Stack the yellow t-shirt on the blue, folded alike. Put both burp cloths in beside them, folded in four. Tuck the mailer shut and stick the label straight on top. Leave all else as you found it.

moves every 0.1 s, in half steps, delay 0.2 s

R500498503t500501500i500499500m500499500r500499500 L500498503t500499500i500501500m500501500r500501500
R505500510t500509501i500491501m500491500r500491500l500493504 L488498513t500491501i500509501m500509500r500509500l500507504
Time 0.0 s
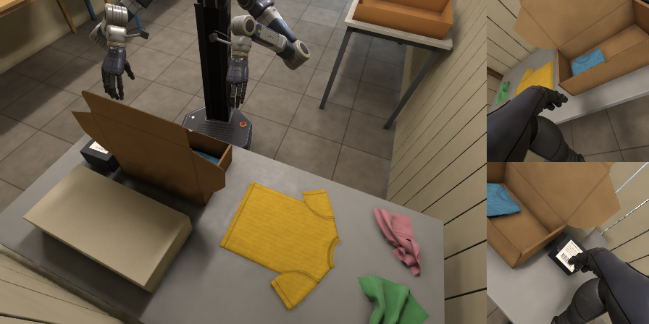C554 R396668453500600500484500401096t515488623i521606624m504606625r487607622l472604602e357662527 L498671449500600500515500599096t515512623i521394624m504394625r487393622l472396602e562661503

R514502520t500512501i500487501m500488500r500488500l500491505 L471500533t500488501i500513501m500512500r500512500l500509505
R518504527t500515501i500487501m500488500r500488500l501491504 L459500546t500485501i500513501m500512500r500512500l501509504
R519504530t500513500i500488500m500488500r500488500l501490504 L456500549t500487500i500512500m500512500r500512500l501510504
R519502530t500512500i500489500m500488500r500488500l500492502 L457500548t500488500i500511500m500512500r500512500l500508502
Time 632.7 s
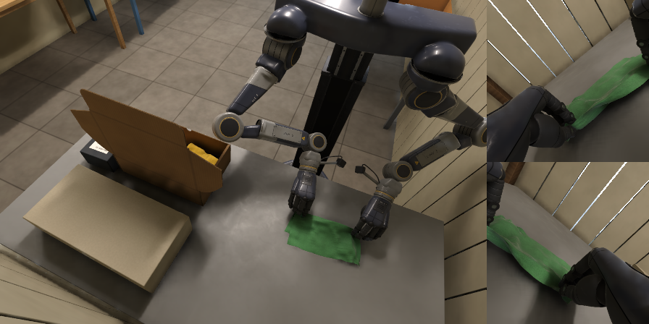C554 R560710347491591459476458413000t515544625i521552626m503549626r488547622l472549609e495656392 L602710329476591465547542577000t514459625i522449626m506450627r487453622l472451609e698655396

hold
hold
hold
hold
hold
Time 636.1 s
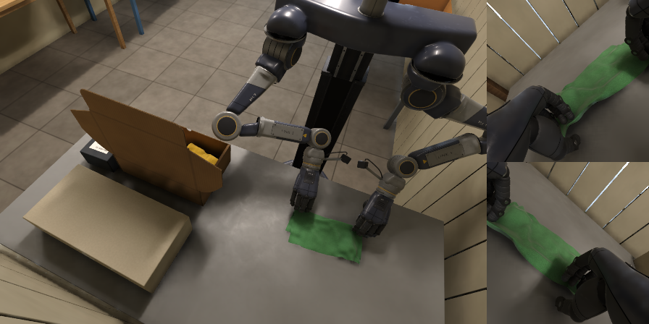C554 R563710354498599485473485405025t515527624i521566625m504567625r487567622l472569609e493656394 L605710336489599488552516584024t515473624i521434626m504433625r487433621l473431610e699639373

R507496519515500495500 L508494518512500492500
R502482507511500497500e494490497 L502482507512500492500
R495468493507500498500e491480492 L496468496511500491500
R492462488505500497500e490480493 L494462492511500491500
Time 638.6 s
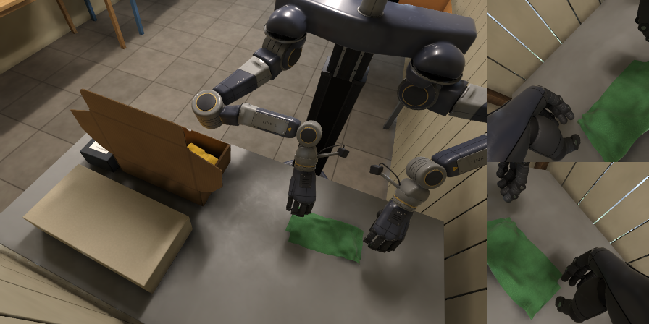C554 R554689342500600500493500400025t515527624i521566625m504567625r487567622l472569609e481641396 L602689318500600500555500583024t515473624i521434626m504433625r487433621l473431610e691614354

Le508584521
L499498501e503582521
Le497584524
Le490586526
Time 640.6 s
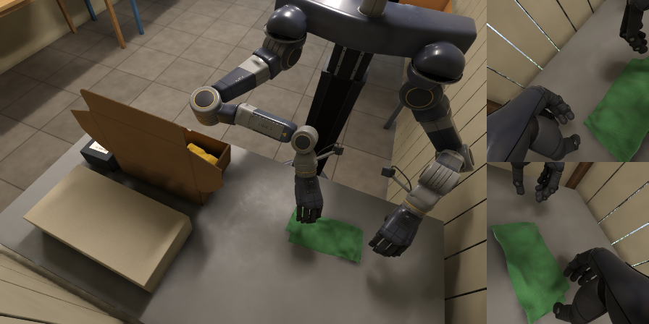C554 R559691339500600500527500404044t515518624i521577625m504576625r487577622l472578609e479638397 L606688314497600497565504576024t515473624i521434626m504433625r487433621l473431610e681670377

R514504494499470499500 L512494489497510503500
R514506494500470500500 L511496491497510503500
R514506494500470500500 L509496490496512502500
R514508494500468500500e504486490 L511496488497514503500
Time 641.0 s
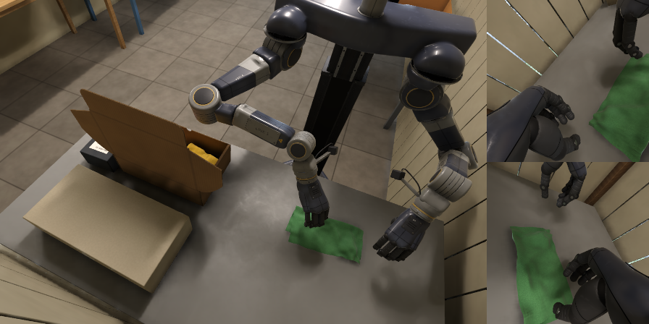C554 R562692337500600500549500413044t515518624i521577625m504576625r487577622l472578609e479636396 L608687311495600495572507569024t515473624i521434626m504433625r487433621l473431610e683669378

R515516492500468500500e509492487 L512494487497514503500
R518520492499468499500e512500487 L512496487496516504500
R519520493499466499500e514510488 L511496485496518504500
R517520493500466500500e518516486 L511496485497516506500
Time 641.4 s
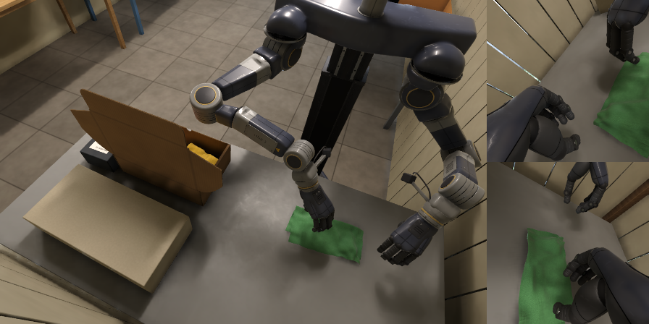C554 R566695334500600500571500429044t515518624i521577625m504576625r487577622l472578609e481634393 L611686307491599493580511560024t515473624i521434626m504433625r487433621l473431610e684668378

R517522493500466500500e519516485 L511496485497516506500
R517522493500466500500e522518485 L512496487496516504500
R518520492499466499500e523522486 L512496487496516504500
R512518495499474499500 L508496491497512503500
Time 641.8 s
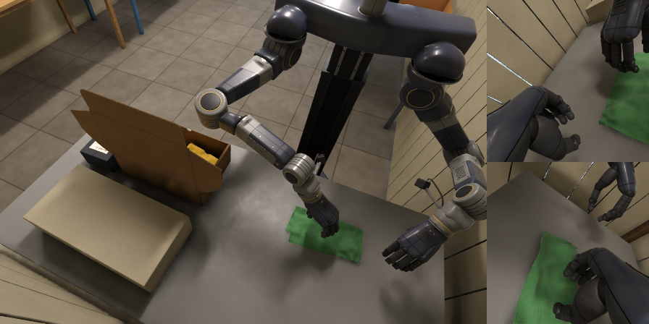C554 R569700332500600500585501447044t515518624i521577625m504576625r487577622l472578609e486638390 L613685304487599493585515550024t515473624i521434626m504433625r487433621l473431610e685666376

R504518501 L503498497499506501500
R500518503
R499516501
R497516503
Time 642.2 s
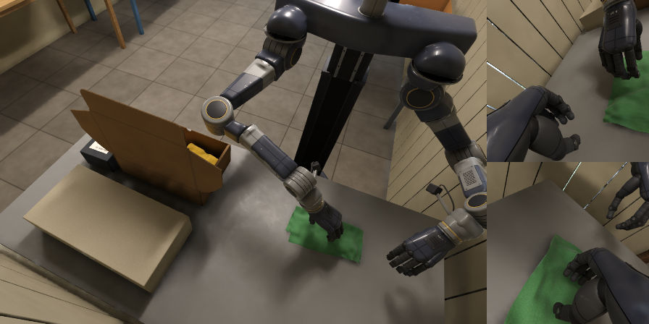C554 R572704331500600500592500460044t515518624i521577625m504576625r487577622l472578609e488641389 L614685301484598492588517543024t515473624i521434626m504433625r487433621l473431610e685666375

R497516503
R499516501 L500498503
R500516503
R500512503
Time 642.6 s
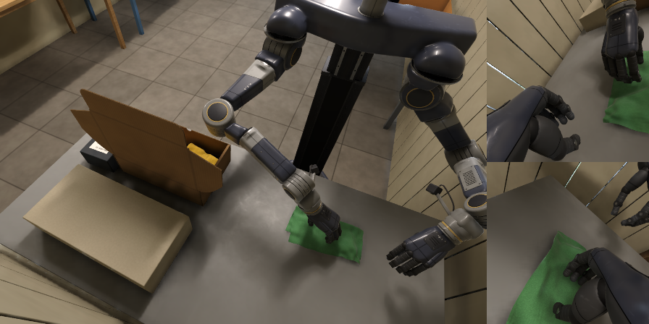C554 R572708331500600500592500460044t515518624i521577625m504576625r487577622l472578609e489644389 L614685302484598492588517543024t515473624i521434626m504433625r487433621l473431610e685666375

hold
hold
hold
hold
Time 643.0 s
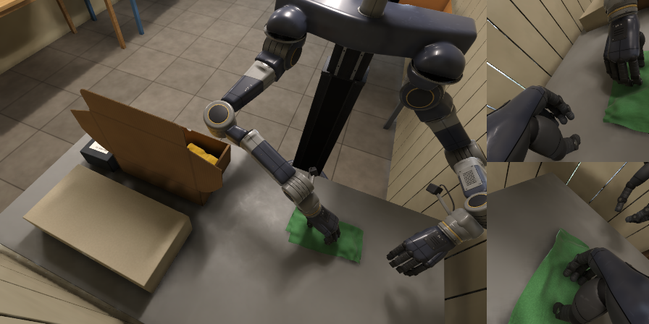C554 R572710331500600500592500460044t515518624i521577625m504576625r487577622l472578609e490645389 L614685302484598492588517544024t515473624i521434626m504433625r487433621l473431610e685666376

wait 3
R499500501
R499504501
R500506503
R500506503
hold
hold
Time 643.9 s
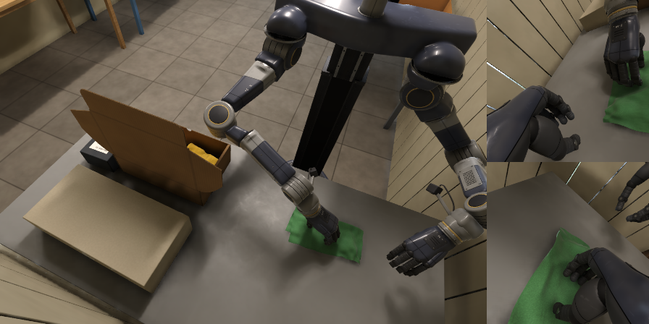C554 R572711331500600500592500460044t515518624i521577625m504576625r487577622l472578609e490645390 L614685302484598492588517544024t515473624i521434626m504433625r487433621l473431610e685666376

R499502504
R499504504
hold
R499504501 L499498501
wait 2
Rt500506500i500495500m500496500r500494500l500495500
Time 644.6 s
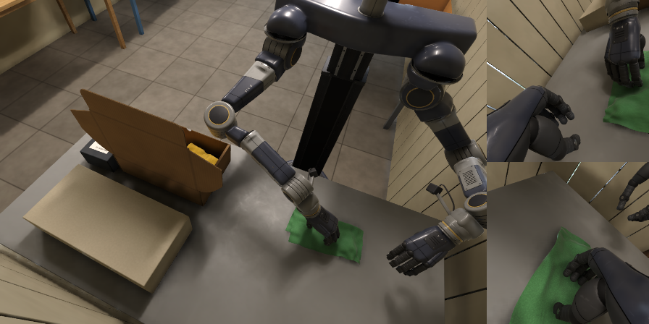C554 R572712331500600500592500460044t515517624i521576625m504576625r487577622l472578609e490646390 L614685302484598492588517544024t515473624i521434626m504433625r487433621l473431610e685666375

hold
Rm500496500r500494500l500495500
Rt500505500i500496500m500496500r500494500l500495500
Ri500496500m500496500r500494500l500495500
Rt500505500i500496500m500496500r500494500l500495500
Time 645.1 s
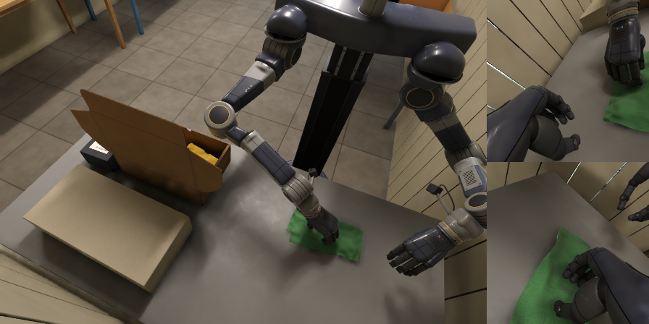C554 R572712331500600500592500460036t515521624i521572625m504572625r487570622l472573609e490646390 L614685302484598492588517544024t515473624i521434626m504433625r487433621l473431610e685666375

Rt500505500i500496500m500496500r500494500l500495500
Rt500505500i500496500m500496500r500494500l500495500
Rt500506500i500496500m500496500r500494500l500495500
Rt501506500i500496500m500496500r500494500l500495500
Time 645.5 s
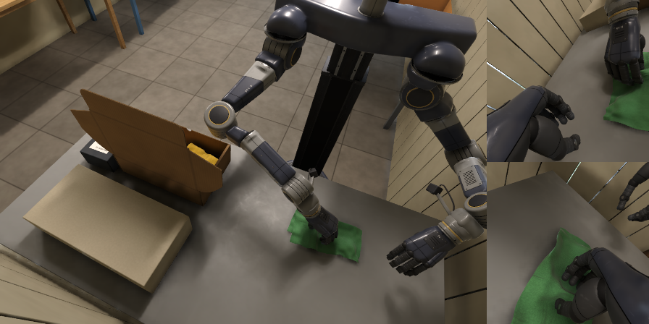C554 R572712331500600500592500460026t514526625i521566625m504566625r487561622l472565609e490645390 L614685302484598492588517544024t515473624i521434626m504433625r487433621l473431610e685666375

Rt501506500i500495500m500496500r500494500l500495500
Rt500506500i500495500m500496500r500494500l500495500
Rt500506500i500495500m500496500r500494499l500494500
Rt500506499i500495500m500496500r500494499l501494500
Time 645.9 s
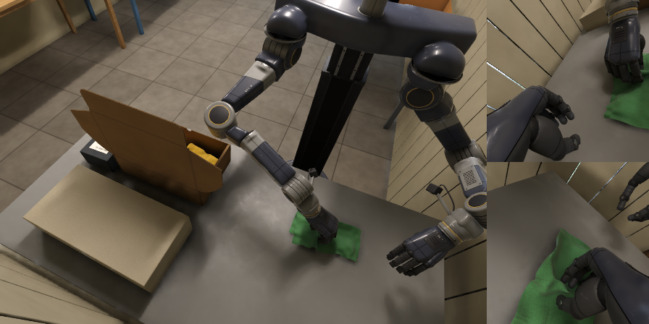C554 R572712331500600500592500460016t515531625i521562625m504562625r487554622l472560609e490646390 L614685302484598492588517544024t515473624i521434626m504433625r487433621l473431610e685666375

Rt500506499i500495500m500496500l501494500
Rt500506500i500494500m500495500l500494500
Ri500494500m500495500
Rt501506500i500493499m500495500
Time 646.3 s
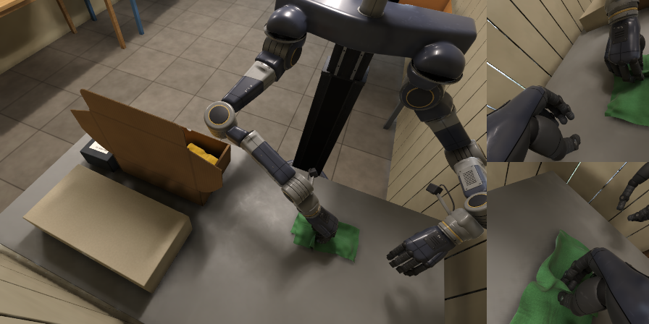C554 R572712331500600500592500460004t514537625i521555626m504556625r487548621l472551610e490646390 L614685302484598492588517544024t515473624i521434626m504433625r487433621l473431610e685666375

Rt501508499i500492498m500495500
Rt501503499m500495500
Ri499496499m500494499
Rt502519493i498488496m500495497
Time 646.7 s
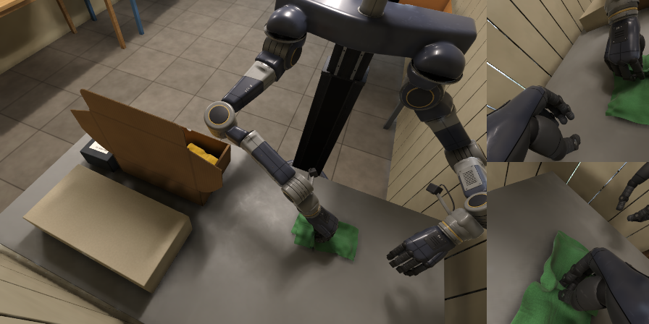C554 R572712331500600500592500460000t514538626i522553626m504552626r487547621l472549609e490646390 L614685302484598492588517544024t515473624i521434626m504433625r487433621l473431610e685666375

Rt504533486i497482492m501493495
Rt506541479i497477489m501490494
hold
Rm501489494
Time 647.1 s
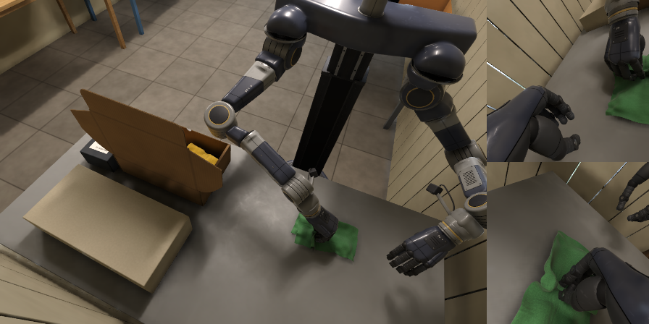C554 R572712331500600500592500460000t514540625i522552626m504552626r487547621l472549609e490646390 L614685302484598492588517544024t515473624i521434626m504433625r487433621l473431610e685666375

hold
hold
hold
hold
hold
R499506504
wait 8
R499494501
R499488501
R500484503
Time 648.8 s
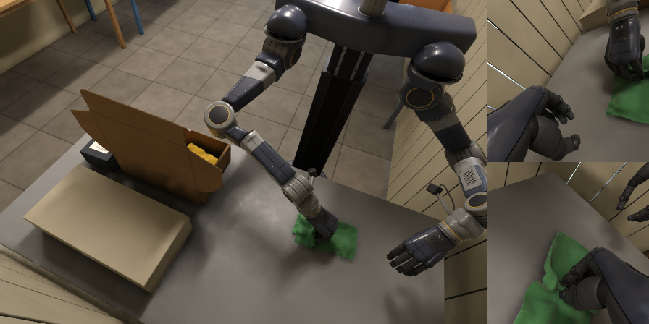C554 R572711331500600500592500460000t513541625i521552626m503551626r487547621l472549609e490645390 L614685302484598492588517544024t515473624i521434626m504433625r487433621l473431610e685666375

R499478504
R497476503
R499478501501500501500
R500478503
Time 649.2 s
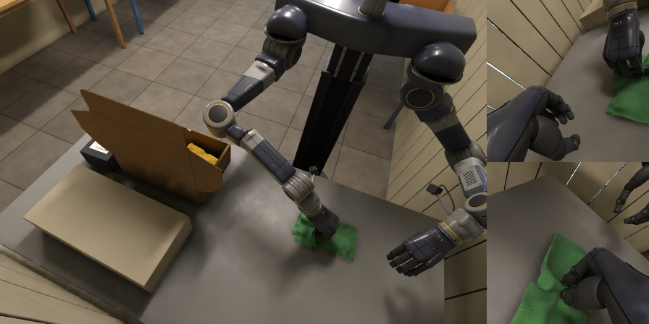C554 R572707331500600500592500460000t513541625i521552626m503551626r487547621l472549609e489644390 L614685302484598492588517544024t515473624i521434626m504433625r487433621l473431610e685666375

R500480503
R499488501
hold
hold
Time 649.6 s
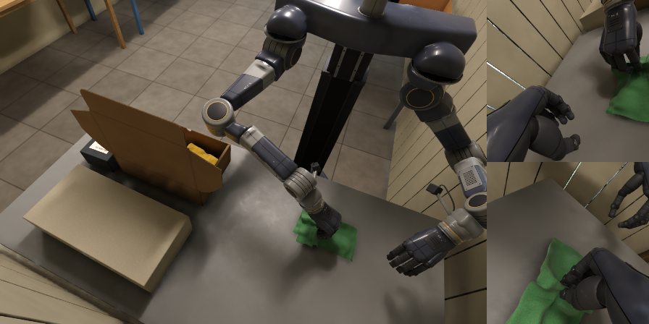C554 R572704331499600501592501460000t513541625i521552626m503551626r487547621l472549609e489642389 L614685301484598492588517544024t515473624i521434626m504433625r487433621l473431610e685666375

R500508503
R500518503
R500522503499500499500e501506501
R500520503e501506501
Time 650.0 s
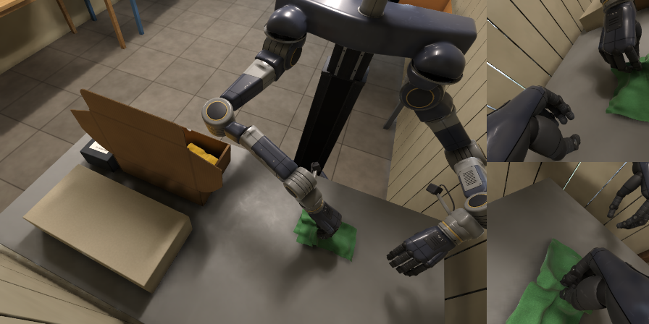C554 R572705331499600501592501460000t513541625i521552626m503551626r487547621l472549609e489643389 L614685302484598492588517544024t515473624i521434626m504433625r487433621l473431610e685666375

R499518501
R499520501
R499512501
R499502504497500500500
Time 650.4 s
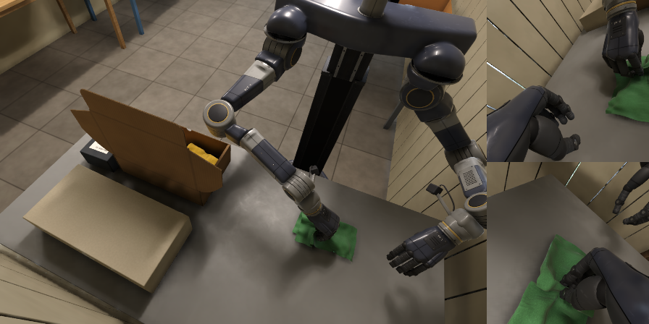C554 R572710331500600500592500460000t513541625i521552626m503551626r487547621l472549609e490645389 L614685302484598492588517544024t515473624i521434626m504433625r487433621l473431610e685666375

hold
hold
R499500501i498477489m502490494
R500502500t504522490i499490496m501500498r499509502l498509502
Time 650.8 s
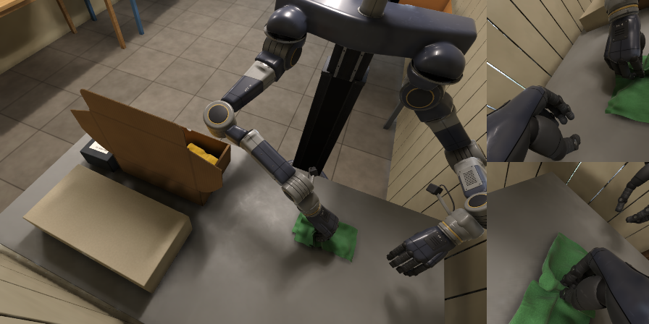C554 R572711331500600499592500460000t513541625i521552626m503551626r487547621l472549609e489645390 L614685302484598492588517544024t515473624i521434626m504433625r487433621l473431610e685666375

R500502500503502500500t502491499i500513500m501515500r499522503l497525503
Rt502470501i500530500m500526501r498535501l500533500
Rt502463501i499527499m501529500r501524499l502526498
Rt500474500i500520499r502511498
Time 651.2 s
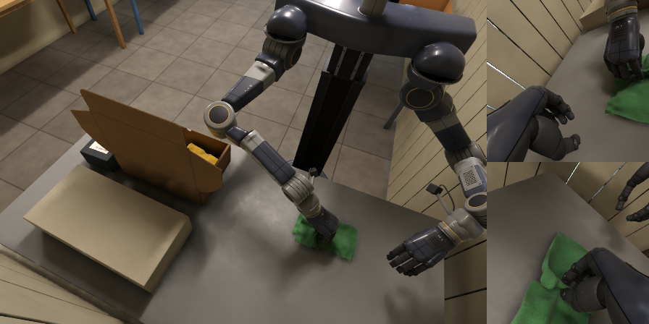C554 R572711331500600501591500459033t515525625i521573627m504572626r485576624l470578612e490645389 L614685301484598492588517544024t515473624i521434626m504433625r487433621l473431610e685666375

Rt500490499i500508499m500509499r502507498l502506498
hold
hold
Rr500501500l500501500
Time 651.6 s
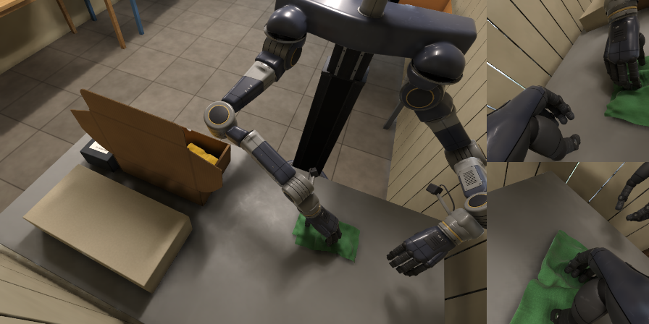C554 R572711331500600501591500459063t515508624i521585626m504586625r488586621l472587609e490645389 L614685302484598492588517544024t515473624i521434626m504433625r487433621l473431610e685666375

Rt500501500
R500500503
R500502503
hold
R497500503
R497502503
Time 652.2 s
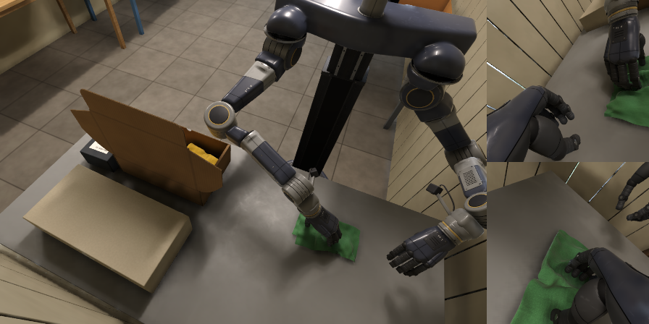C554 R572711331500600501591500459062t515508624i521586626m504586625r488586621l472588609e490645389 L614685302484598492588517544024t515473624i521434626m504433625r487433621l473431610e685666375

hold
hold
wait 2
R501488501
R503478500
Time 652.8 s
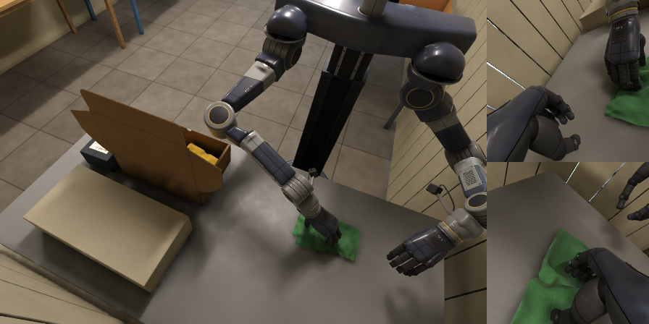C554 R572712331500600501591500459062t515508624i521586626m504586625r488586621l472588609e490646390 L614685302484598492588517544024t515473624i521434626m504433625r487433621l473431610e685666375

R504472501497498500500
R504474501
R506478500
R508482500
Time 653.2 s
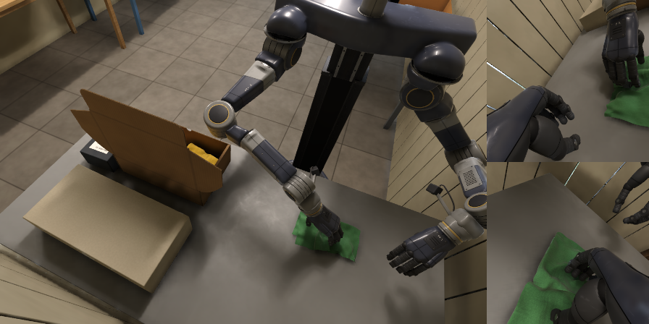C554 R572707331500600499592500460062t515508624i521586626m504586625r488586621l472588609e489643389 L614685302484598492588517544024t515473624i521434626m504433625r487433621l473431610e685666375

R510484498
R510484498
R510484498
R507484498
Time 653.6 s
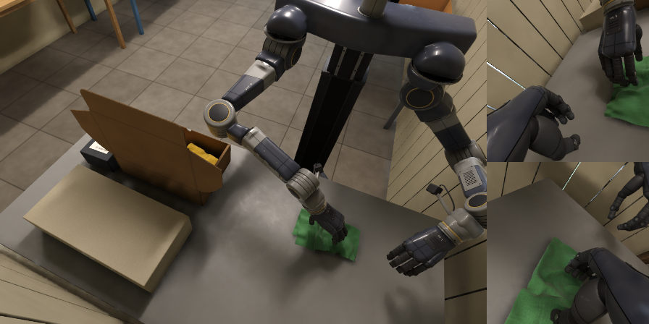C554 R575703330500600500592500460062t515508624i521586626m504586625r488586621l472588609e491642387 L614685301484598492588517544024t515473624i521434626m504433625r487433621l473431610e685666375

R503490500
hold
R500498503
hold
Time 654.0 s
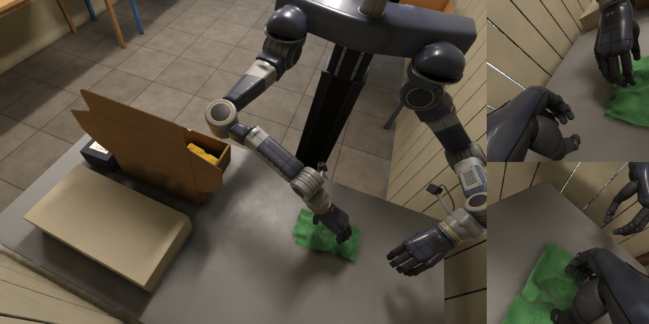C554 R576701329500600500592500460062t515508624i521586626m504586625r488586621l472588609e491641386 L614685302484598492588517544024t515473624i521434626m504433625r487433621l473431610e685666375

hold
R503504503t500491500i500508500m500508500r500509500l501505499
R507510504t500489500i500511500m500511500r500511500l500507498e507502495
R510514504l500507498e508502494
R509512502501500499500l500505498e511506494
R509512502
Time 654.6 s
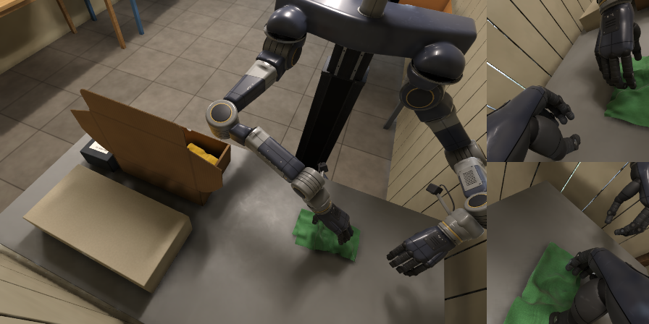C554 R577703329500600500592500460082t515499624i521596626m504595625r488596622l472595607e492641385 L614685302484598492588517544024t515473624i521434626m504433625r487433621l473431610e685666375

R507512504
R504512504
R501512501
R499514501
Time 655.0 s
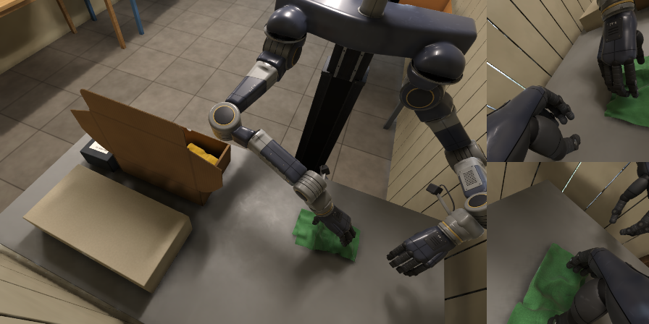C554 R579706330500600500592500460084t515497624i521596626m504596625r488597621l473597606e494643385 L614685301484598492588517544024t515473624i521434626m504433625r487433621l473431610e685666375

R500514503
R500514503
R500512503
R499506501
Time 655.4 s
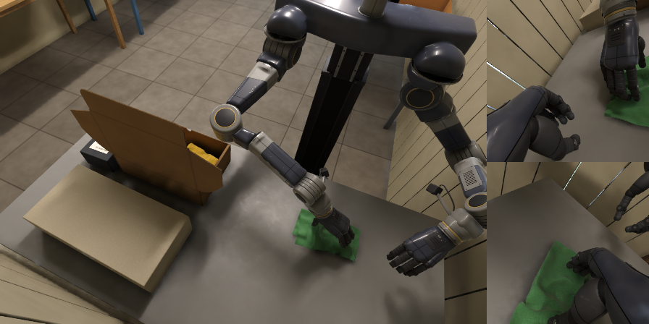C554 R579710330500600500592500460084t515497624i521596626m504596625r488597621l473598606e495645385 L614685301484598492588517544024t515473624i521434626m504433625r487433621l473431610e685666375

hold
hold
hold
R499502504
R499506504
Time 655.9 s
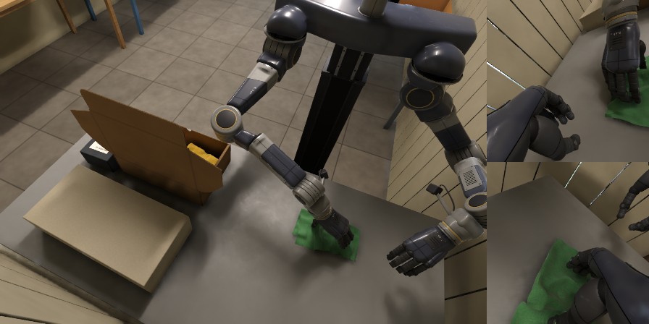C554 R579711329500600500592500460084t515497624i521596626m504596625r488597621l473598606e495645386 L614685302484598492588517544024t515473624i521434626m504433625r487433621l473431610e685666375

R499506501
R499502501
R500500503
R500502503
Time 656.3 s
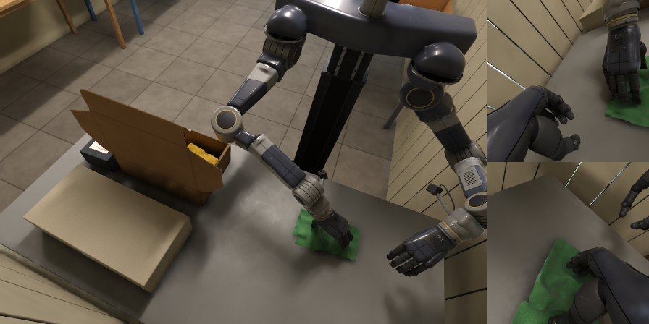C554 R579712330500600500592500460084t515497624i521596626m504596625r488597621l473598606e495646386 L614685301484598492588517544024t515473624i521434626m504433625r487433621l473431610e685666375

R499504501
hold
hold
hold
Rm500500501
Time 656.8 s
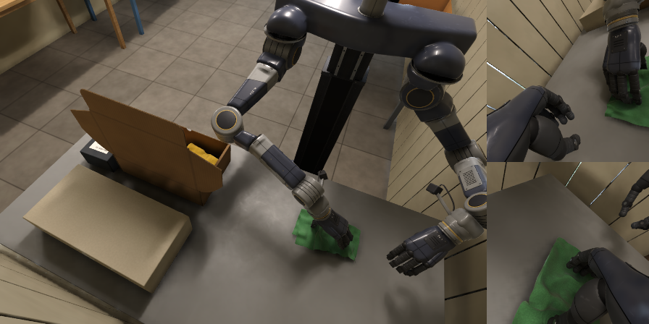C554 R579712330501600500592499460084t515497624i521596626m504596625r488597621l473598606e495647386 L614685302484598492588517544024t515473624i521434626m504433625r487433621l473431610e685666375

R497504503t500506500i500496500m500494501r500495500l500496502
hold
Ri500496500m500495500r500495500l500496502
Rt500506500i500496500m500495500r500495500l500496502
Ri500496500m500495500r500495500l500496501
R500506503t500506500i500496500m500495500r500495500l500495501
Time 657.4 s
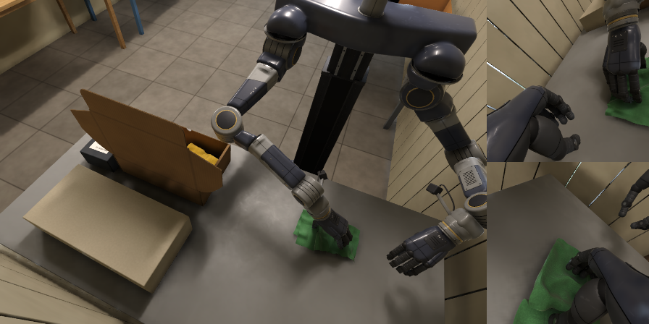C554 R579712329501600500592499460073t515503624i521590626m504591625r488589621l473591609e495647386 L614685302484598492588517544024t515473624i521434626m504433625r487433621l473431610e685666375

Rt500506500i500496500m500495500r500495500l500496500
R497504503i500496500m500495501r500495500l499499499
Rt500506501i500496500m500495501r500495500l499502499
Rt500506500i500496500m500495500r500495500l499503498
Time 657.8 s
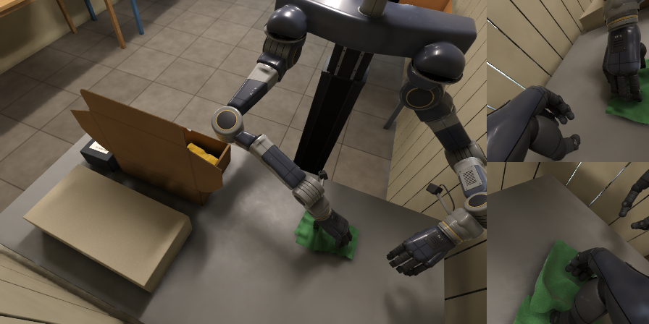C554 R579712329501600500592499460065t515507624i521587626m504587625r488584621l474583611e495647386 L614685302484598492588517544024t515473624i521434626m504433625r487433621l473431610e685666375

R497506503t500505500i500495500m500495500r500495500l499504498
Ri500495500m500495500r500495500
Rt500505500i500495500m500495500r500495500l499508498
Rt500505500i500495500m500495500r500495500
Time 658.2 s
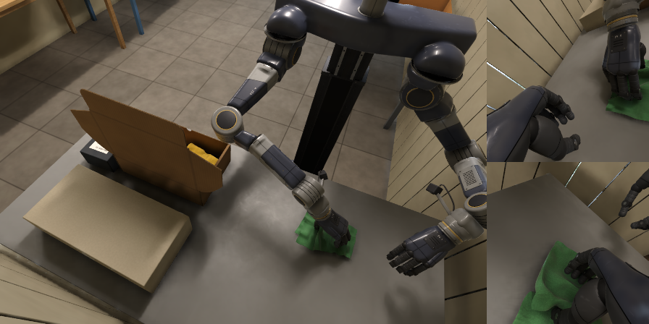C554 R579712329501600500592499460056t515511624i521582626m504581625r488577621l473583611e495647386 L614685302484598492588517544024t515473624i521434626m504433625r487433621l473431610e685666375

Rt500505500i500495500m500495500r500495500
Rt500505500i500495500m500495500r500495500
Rt500505500i500495500m500495500r500495500
Rt500505500i500494500m500495500r500495500
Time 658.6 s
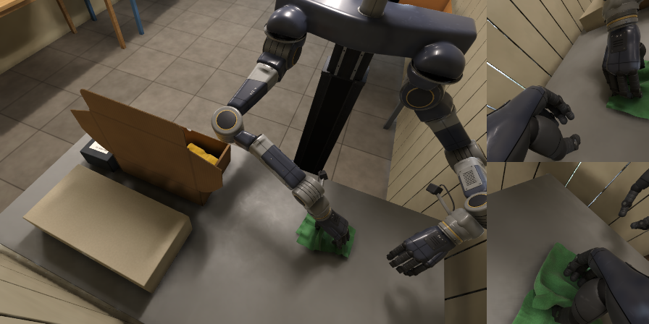C554 R579712329501600500592499460047t515514624i521577626m504575625r488571621l472590609e495647386 L614685302484598492588517544024t515473624i521434626m504433625r487433621l473431610e685666375

Ri500495500m500495500r500495500
Rt500504500i500494500m500495500r500495500
R499506504t500505500i500494500m500495500r500495500
Ri500494500m500495500r500495500
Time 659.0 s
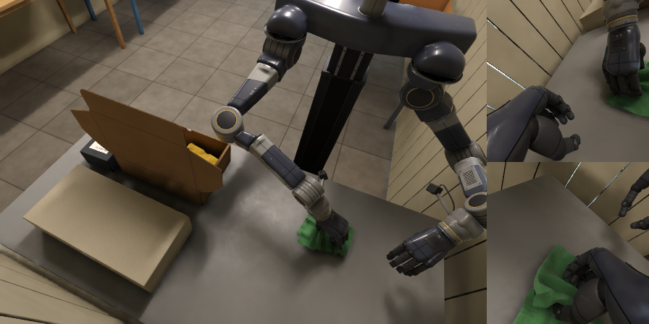C554 R579712329501600500592499460036t515518624i521570626m504568625r488564621l472590609e495647386 L614685302484598492588517544024t515473624i521434626m504433625r487433621l473431610e685666375

Rt500505500i500494500m500495500r500495500
Rt500505500i500494500m500495500r500495500
Rt500505500i500494500m500495500r500495500
Rt501505500i500494500m500495500r500495500
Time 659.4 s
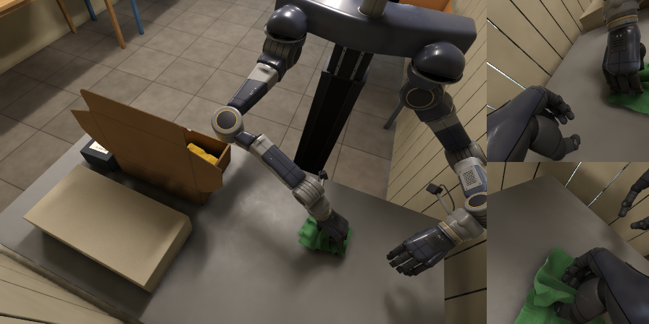C554 R579712329501600500592499460025t514522624i521563626m504562625r488558622l472590609e495647386 L614685302484598492588517544024t515473624i521434626m504433625r487433621l473431610e685666375

R497506503t501506500i500494500m500495500r500495500
Rt500506500i500494500m500495500r500495500
Rt500506500i500493500m500495500r500495500
Rt500506500i500493500m500495500r500495500
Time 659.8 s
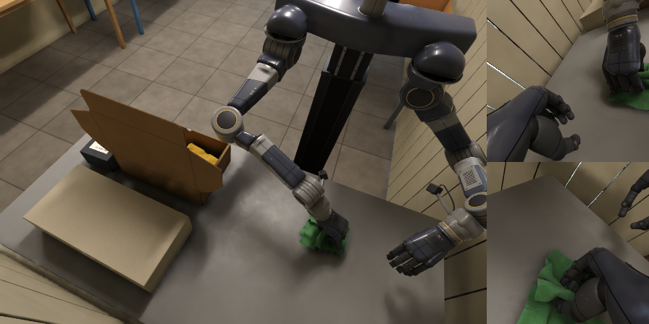C554 R580712329501600500592499460014t515527625i521556626m504556625r488551622l472590609e495647386 L614685302484598492588517544024t515473624i521434626m504433625r487433621l473431610e685666375

Rt500506500i500492499m500495500
Rt500506500i500493498m500494500
Rt500507500m500495500
R499506504t501510497i500495498m500498498
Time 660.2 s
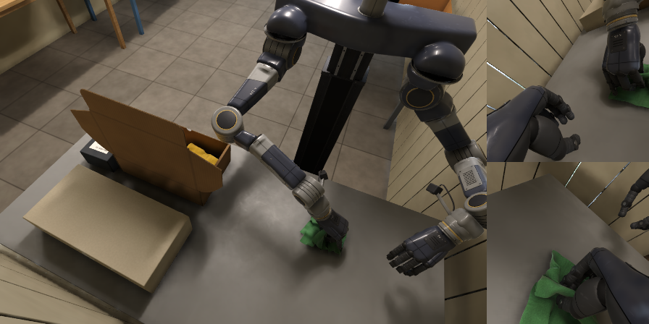C554 R579712329501600500592500460004t515531625i521550626m504550626r488548622l472590609e495646386 L614685302484598492588517544024t515473624i521434626m504433625r487433621l473431610e685666375

Rt502525491i498486494m501493496l500499500
Rt504537483i497480490m501490494
Rt505539481i499477489m501488494l500498500
Ri500477489l500498501
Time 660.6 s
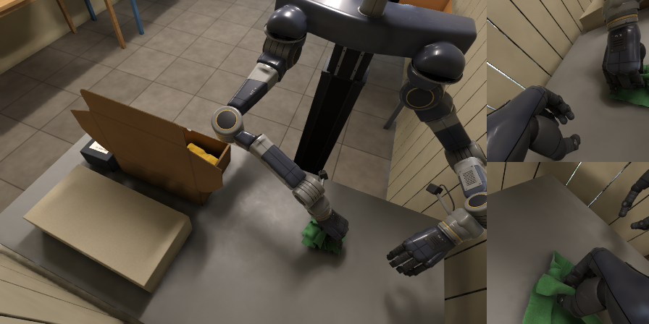C554 R579712329500600500592500460001t515534625i520550625m504550625r488547622l472589609e495646386 L614685302484598492588517544024t515473624i521434626m504433625r487433621l473431610e685666375

Rl500497501
R497506503m502489494l500498500
Rl501500500
Rl500501500
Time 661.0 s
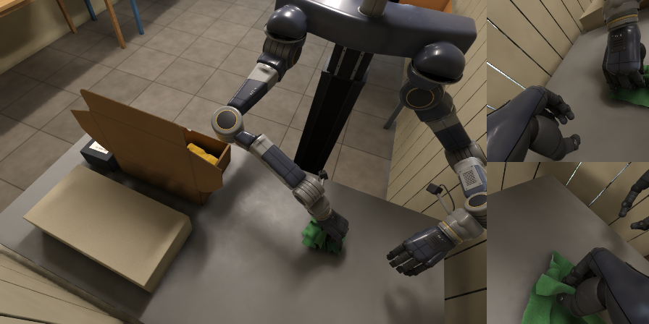C554 R579712329501600500592500460000t516533625i521549625m503549625r488548622l472586610e495646386 L614685302484598492588517544024t515473624i521434626m504433625r487433621l473431610e685666375

hold
R497508503l500501500
Rl500501500
hold
R497506503l500501500
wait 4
